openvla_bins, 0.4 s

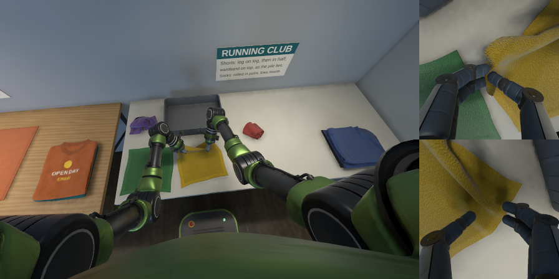R 6 33 993, -1 44 90, 33 -85 42, 40, tips 0 -29 146, 12 28 147, -12 28 147. L -178 68 968, -2 36 93, 91 38 -13, 0, tips 0 6 141, 12 -8 144, -12 -9 144. Base. Camera 1739, 0 -48 -88

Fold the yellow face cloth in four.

134 122 125 137 132 138 100 128 126 128 128 130 128 128 130 128 128 128 128 128 128 128 0 128 128 128 128 128 128 128 128 128 128 128 128
